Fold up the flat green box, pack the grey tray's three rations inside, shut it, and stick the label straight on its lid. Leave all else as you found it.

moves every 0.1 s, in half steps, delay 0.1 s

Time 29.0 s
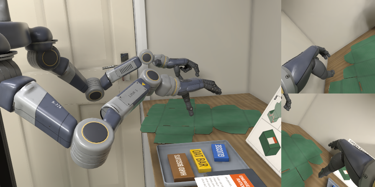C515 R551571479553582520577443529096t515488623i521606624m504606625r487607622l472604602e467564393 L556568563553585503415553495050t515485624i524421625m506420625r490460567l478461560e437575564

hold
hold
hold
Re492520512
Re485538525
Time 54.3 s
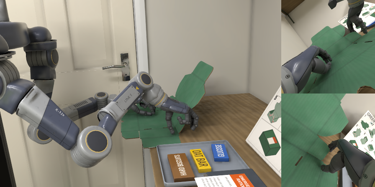C515 R532596482516599501598484507060t515509625i523584626m506584625r490540566l479539560e463576413 L505600535572568489433573511000t516456620i524440626m506441625r490460566l479461560e394599499

R459474514
R453474512 Lt502545505
R451480520e500500506
R453488529499496502500i501499500e503498511
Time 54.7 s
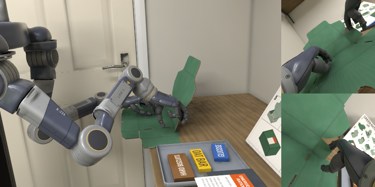C515 R523591484516599501598484507060t515509625i523585626m506584625r490540566l479539560e462577415 L505600535572568489433573510000t516456620i524440626m506441625r490460566l479461560e394599499

R458494538e501498519
R465498544502496501500e499498525
R472504550506494500500i501498500e499500525
R479510554508494500500i501498500
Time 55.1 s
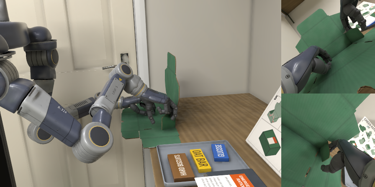C515 R515589492516599503598484509061t515509625i523586625m506584625r490540566l479539560e463576419 L505600535572568489433573511000t516456620i524440626m506441625r490460566l479461560e394599499

R493516556512494501500 Lt502545505
R507522552514494502500i501499500
R519526543512496501500
R527526536510498501500i501500500 Lt501545505
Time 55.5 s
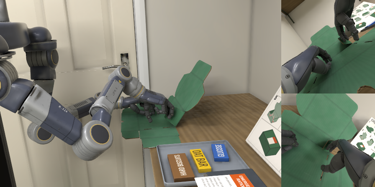C515 R514593504514598512598484511059t515509625i524583625m506584625r490540566l479539560e462577423 L505600535572568489433573511000t516456620i524440626m506441625r490460566l479461560e394600499

R524518525
R515512512i501501500
R511506505
R506504502i500502500
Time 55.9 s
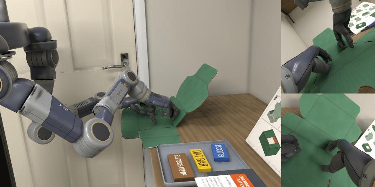C515 R518597508514598516598484511059t515509625i525583625m506584625r490540566l479539560e462576426 L505600535572568489433573510000t516456620i524440626m506441625r490460566l479461560e394600499

R490492491
R475482479496500501500i499502500
R472478467492502500500
R477478463490502499500i499501500
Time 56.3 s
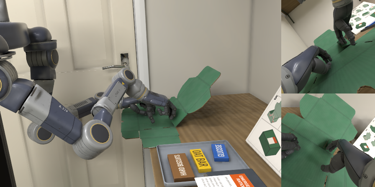C515 R515594505514598514598484511060t515509625i524584625m506584625r490540566l479539560e461577425 L505600535572568489433573510000t516456620i524440626m506441625r490460566l479461560e394600499

R488480461488502499500e507494483
R499482458486504498500e511490482
R508486455487504501500 L501528496
R510488457492504500500 L501524496
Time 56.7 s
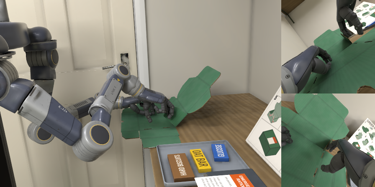C515 R513590496516599505598484510060t515509625i523585625m506584625r490540566l479539560e462577421 L505600535572568489433573510000t516456620i524440626m506441625r490460566l479461560e394599499

R477480471496504491500 L503514497
R440470486498504483500i500499500 L503502497
R432466500501498480500 L501494496
R443470511501490482500 L498486499
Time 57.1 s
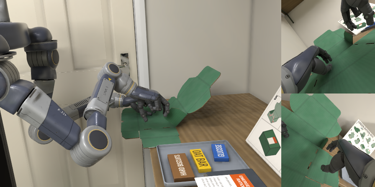C515 R507585490524597502597476508060t515509625i523585625m506584625r490540566l479539560e461578418 L506598534572569489432573511009t515464623i524440626m506441625r490460566l479461560e394600500

R473480524501480490500e502496494 L498472506501498504500
R503490534501472496500e509488490 L500462516500496508500t500527500
R521494539500466500500 L502462544502490517500t498515500
R522496541500464500500 L504466568502486523500t498497500
